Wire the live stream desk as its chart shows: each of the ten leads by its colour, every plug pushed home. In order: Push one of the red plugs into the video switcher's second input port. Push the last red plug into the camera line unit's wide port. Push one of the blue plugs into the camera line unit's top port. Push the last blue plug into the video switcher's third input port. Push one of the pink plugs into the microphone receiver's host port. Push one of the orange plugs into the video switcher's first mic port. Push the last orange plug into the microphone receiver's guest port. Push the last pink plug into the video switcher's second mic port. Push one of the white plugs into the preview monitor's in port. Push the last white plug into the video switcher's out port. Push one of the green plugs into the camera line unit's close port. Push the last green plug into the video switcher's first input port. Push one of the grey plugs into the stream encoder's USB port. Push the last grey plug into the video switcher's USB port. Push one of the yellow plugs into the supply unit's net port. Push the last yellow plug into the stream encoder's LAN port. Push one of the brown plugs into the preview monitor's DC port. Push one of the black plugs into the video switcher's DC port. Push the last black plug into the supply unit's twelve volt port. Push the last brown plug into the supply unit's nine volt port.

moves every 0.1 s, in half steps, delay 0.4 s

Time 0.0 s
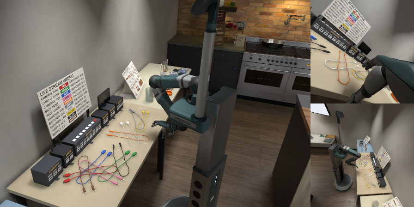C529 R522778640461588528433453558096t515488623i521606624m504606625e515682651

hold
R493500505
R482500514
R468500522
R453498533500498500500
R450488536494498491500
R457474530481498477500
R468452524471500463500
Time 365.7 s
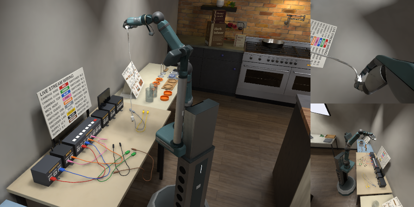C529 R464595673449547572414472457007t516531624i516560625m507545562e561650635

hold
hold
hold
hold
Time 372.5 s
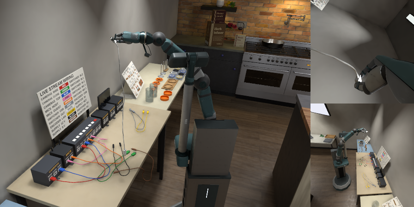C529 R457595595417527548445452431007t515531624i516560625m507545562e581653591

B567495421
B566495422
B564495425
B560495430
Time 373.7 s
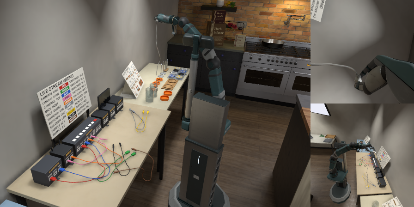C529 R516595747460527588415452476007t515531624i516560625m507545562e615653672

B505499511
B509499520
B513499529
R498498498 B516499537
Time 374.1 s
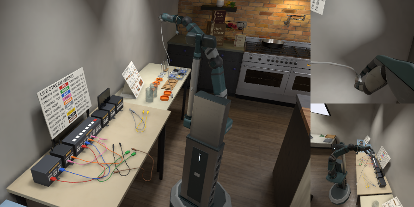C529 R522596754463527589415452479007t515531624i516560625m507545562e620653678

B519500546
R500500500t504526490 B522500554
B525501560
R502500500500500500500 B528501567
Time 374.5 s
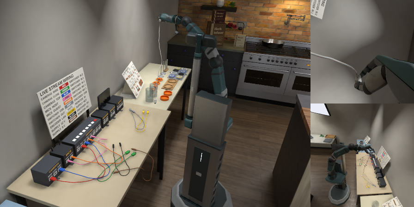C529 R519595751457527586416452474007t515531624i516560625m507545562e621653680

R500500498 B530501574
B532502579
B534503584
B535503586
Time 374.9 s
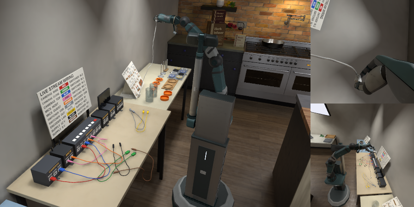C529 R511595742445527579421452461007t515531624i516560625m507545562e622653687

R500500500 B536503586
B538503588
B538504590
B538504590
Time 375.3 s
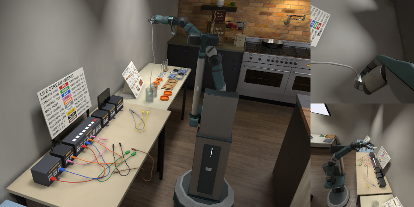C529 R502595725429527565432452445007t515531624i516560625m507545562e623653696

B538504587
B537504583
B536504581
B534504577
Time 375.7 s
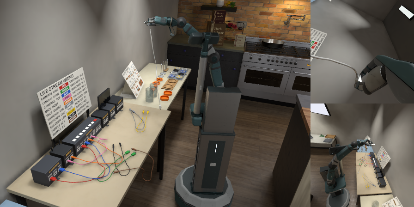C529 R497595705415527545448452429007t515531624i516560625m507545562e621653707

B533503572
B531503567
R500500502 B529503563
R500500500 B526503557
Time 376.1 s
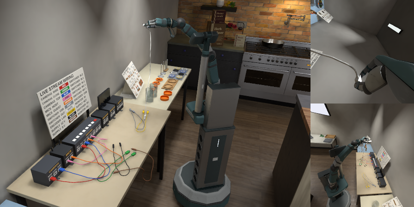C529 R496595684406527522467452419007t515531624i516560625m507545562e616653717

B524502550
B521502543
B517502537
B514502531
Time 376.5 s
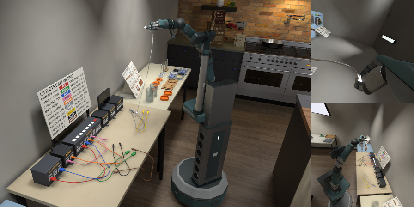C529 R500595668404527502484452414007t515531624i516560625m507545562e610653725

R502500498 B511502524
B507501516
R499498504 B504501509
hold
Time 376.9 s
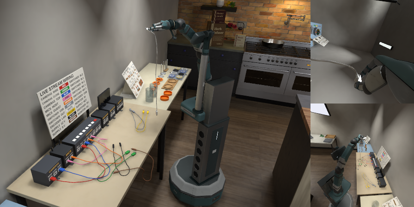C529 R503595659404527490496452412007t515531624i516560625m507545562e605653730

hold
hold
B500500500
hold
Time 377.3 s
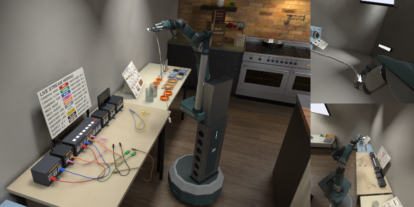C529 R504595656405527487499452412007t516531624i516560625m507545562e603653731

hold
R479510510500504500500
R453522523500510500500
R424538539500514500500
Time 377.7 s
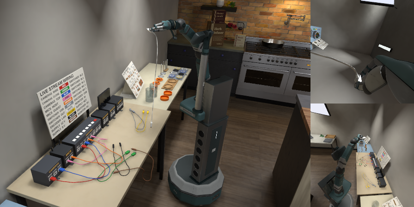C529 R504595656405527487499452412007t516531624i516560625m507545562e603653731

R404548551500518500500
R395552560500520500500
R395552568502522498500
R398552574501522496500
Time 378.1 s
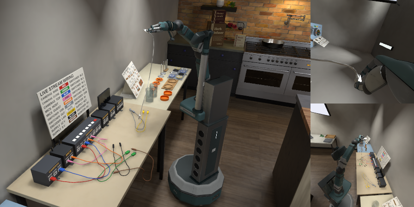C529 R498598660404527491495452412007t516531624i516560625m507545562e602653732

R401550580503520495500
R404550583503520495500
R407550589503520493500
R412548594503520493500
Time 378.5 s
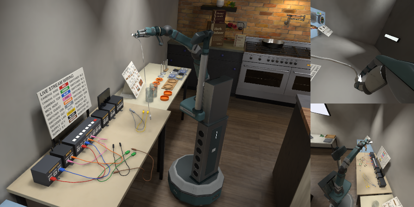C529 R476610673404529505481453414007t516531624i516560625m507545562e596654732

R422550594502520491500
R451562586504516487500
R486574576507512480500
R533582555506508479500
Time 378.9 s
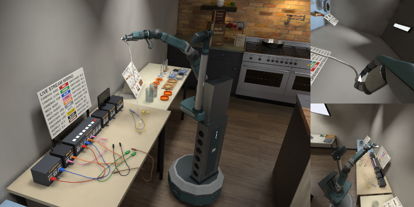C529 R456621691408533520466456417007t516531624i516560625m507545562e586657732

R565590535506502477500
R583594519506500477500
R583598511506498479500
R583602507504498479500
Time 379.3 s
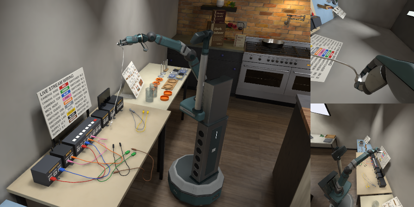C529 R448636708415542531453464420007t516531624i516560625m507545562e582659735

R584602505504498479500
R586602500504496479500
R584602494506494479500
R581604485506492479500
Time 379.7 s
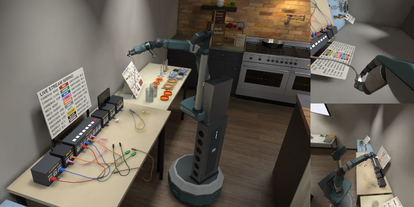C529 R466657711421552533449474418007t516531624i516560625m507545562e602652740

R577604475506490479500
R571604464506488479500
R565604453505486481500
R552604441505484483500
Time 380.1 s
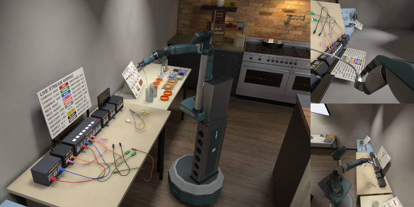C529 R484680711428562532449484415007t516531624i516560625m507545562e618650744

R542602429505482485500
R530602421504482489500
R519604417503482493500
R504606414501484496500
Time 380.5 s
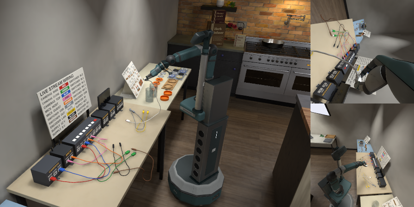C529 R499703703434570529456495411007t516531624i516560625m507545562e625650747

R492606412500486498500
R480606414498488500500
R470604418498490500500
R458604426498492500500
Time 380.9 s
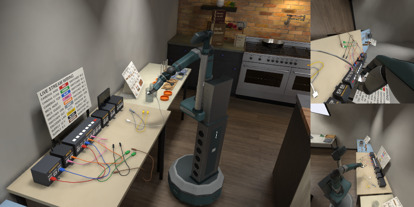C529 R504725687436573522468500405007t516531624i516560625m507545562e618650744

R445604435
R434604449
R426604463498502502500
R419604482498506502500
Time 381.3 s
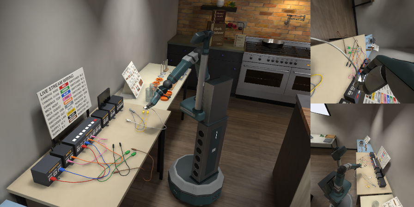C529 R499748670435574517475501403007t516531624i516560625m507545562e599653731

R418604497498508502500
R424596506498508502500
R431588511498508502500
R443578511498506502500
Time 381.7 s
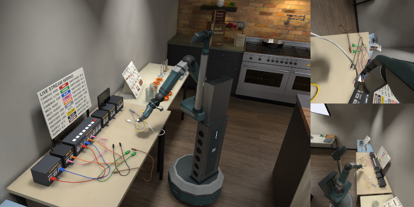C529 R484771661435574517475500403007t516531624i516560625m507545562e578666717

R455566510498506502500
R467550510
R479532508500502502500
R489516504
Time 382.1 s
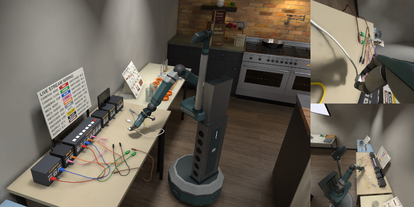C529 R469792663436574521469500405007t516531624i516560625m507545562e561683710

hold
hold
hold
R498498502t502514496i502487495
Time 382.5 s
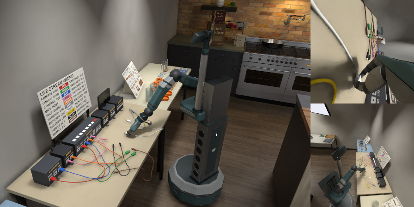C529 R463801664436573522467500406007t516531624i516560625m507545562e554693709

R497498505t499500500i500499500
Rt500498500i500502500
Rt500496500i500504500
Rt500491500i500511500m500500502
R500496500t500487500i500515500m500497504
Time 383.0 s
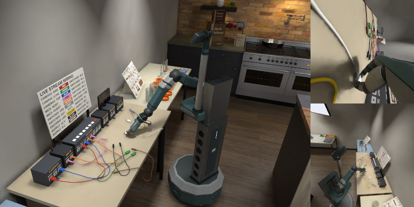C529 R462801665435573522467500406007t516531624i516561625m507545562e553694709

R504486499t500491500i500511500m500499506
R511472496t500496500i500504500m500500506
R523444492500498500500m499500506
R533426490500496500500m499500506
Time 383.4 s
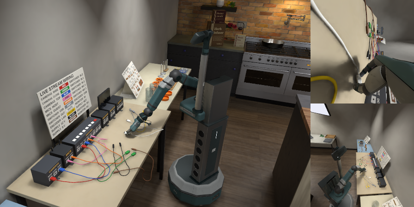C529 R462801665435573522467500406017t516524624i516568626m507545563e553694709

R531432490500496500500
R523452492
R511476494
hold
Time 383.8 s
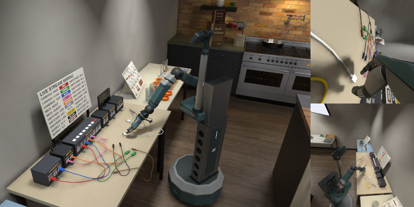C529 R465792664435573521468499405027t515518624i516575626m506544571e557688710

R502500500500500500500
R500500500
R503496504
R517486513499504492500t500507499i500493499
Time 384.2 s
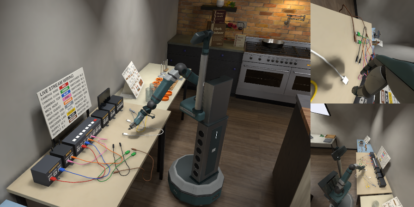C529 R469784662435573520470499405027t515518624i516575626m506544574e563680711

R536472528499508482500t500503500i500497500
R559452546499516472500t500509499i500491499m500500499
R578438559498522466500t500499500i499500500m500500501
R588432567497526462500t500499500i500501500
R588432569499528460500m500500501
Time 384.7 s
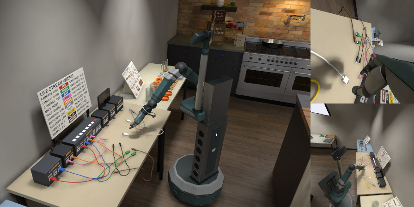C529 R472782664438576521468500405022t515521624i516572625m506544574e564678712

R586432569501530459500i500502500
R587432571503530461500
R589432571503532461500
R589432571503534461500
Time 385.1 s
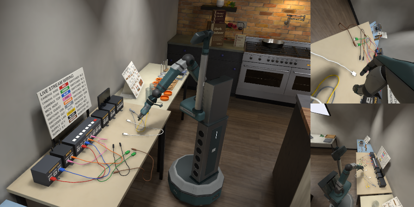C529 R490770676462589527454507411020t515522624i515571625m506544574e577665721

R587434571505536462500
R587434571505538462500
R585436572506538464500
R582438568508538466500
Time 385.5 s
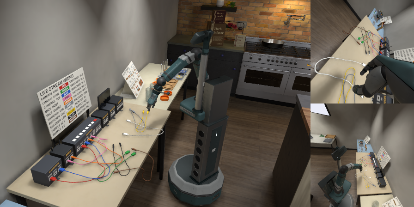C529 R510755691495595532440522423021t515521624i515572625m506544574e594655732

R568450557507532472500
R546464540506524479500
R522482522504514487500
hold
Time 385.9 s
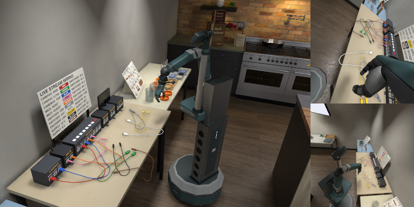C529 R530742706527591532429541443021t515521624i515572625m506544574e609651740

R500500502
hold
hold
B499500495
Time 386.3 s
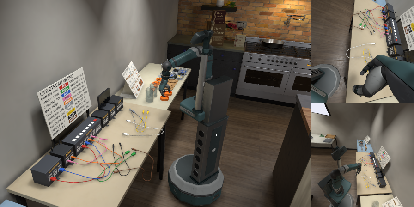C529 R539735712542586529427551455021t515521624i515572625m506544574e616650743

B497500486
B494500476
B492500467
R500498502 B490500458
B488501449
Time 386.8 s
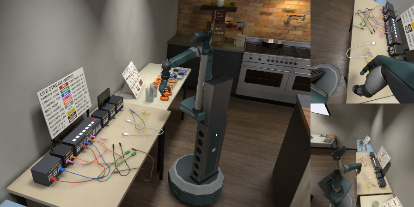C529 R539735713543586529427552455021t515521624i515572625m506544574e616650743

B486501442
B484501436
B482501431
B481501426
